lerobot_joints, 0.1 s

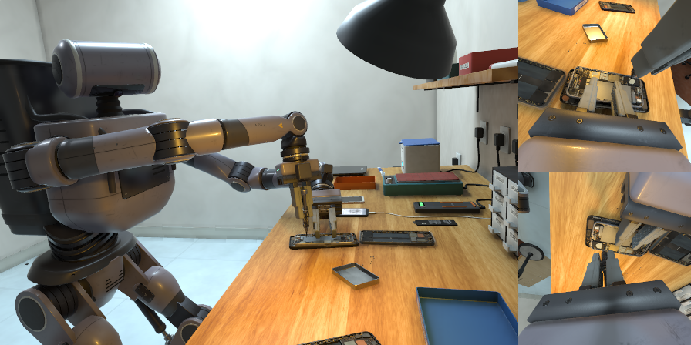R joints 96 -12 -97 38 87 -94 106, 563 -8 80, 12 -20 -97, 84 54 -1, 13. L joints 57 11 -41 52 -87 66 -67, 607 19 26, 15 -86 -49, -99 -17 -1, 28. Torso joints 225. Camera 729 -835 339, -30 94 -18, 95 29 -9
{"right_j1.pos": 95.8, "right_j2.pos": -11.7, "right_j3.pos": -97.3, "right_j4.pos": 37.9, "right_j5.pos": 87.4, "right_j6.pos": -93.7, "right_j7.pos": 106.0, "right_grip.pos": 14, "left_j1.pos": 57.2, "left_j2.pos": 11.3, "left_j3.pos": -40.7, "left_j4.pos": 51.7, "left_j5.pos": -86.8, "left_j6.pos": 65.9, "left_j7.pos": -67.1, "left_grip.pos": 30, "t1.pos": 225.3}

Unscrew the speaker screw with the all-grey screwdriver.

{"right_j1.pos": 95.5, "right_j2.pos": -11.8, "right_j3.pos": -97.4, "right_j4.pos": 37.7, "right_j5.pos": 87.3, "right_j6.pos": -93.5, "right_j7.pos": 105.8, "right_grip.pos": 3, "left_j1.pos": 57.1, "left_j2.pos": 11.1, "left_j3.pos": -41.1, "left_j4.pos": 51.1, "left_j5.pos": -87.3, "left_j6.pos": 65.9, "left_j7.pos": -67.2, "left_grip.pos": 30, "t1.pos": 225.0}
